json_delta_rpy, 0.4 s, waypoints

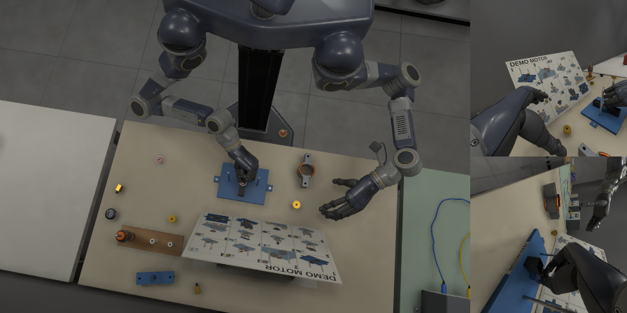R 371 12 909, 68 -5 -73, 10 100 2, 0, tips 15 37 124, 17 51 125, 7 43 74, -10 40 66, -22 39 59. L 396 285 1013, 6 -62 -78, -88 33 -33, 96, tips 15 12 123, 21 -106 124, 4 -106 125, -13 -107 122, -28 -104 102. Base. Camera 600 30 2010, -27 -5 -96, -17 99 -1

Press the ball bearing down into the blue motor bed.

{"right": {"position": {"x": -0.2, "y": -0.6, "z": -9.8}, "thumb": {"thumb_x": 0.0, "thumb_y": 5.4, "thumb_z": 0.1}, "index": {"index_x": 0.6, "index_y": -2.5, "index_z": -0.9}, "middle": {"middle_x": 0.0, "middle_y": 0.0, "middle_z": 0.1}, "ring": {"ring_x": 0.0, "ring_y": 0.1, "ring_z": 0.1}, "little": {"little_x": 0.2, "little_y": -0.1, "little_z": 0.0}}, "left": {"position": {"x": -0.2, "y": -0.1, "z": 0.1}}}
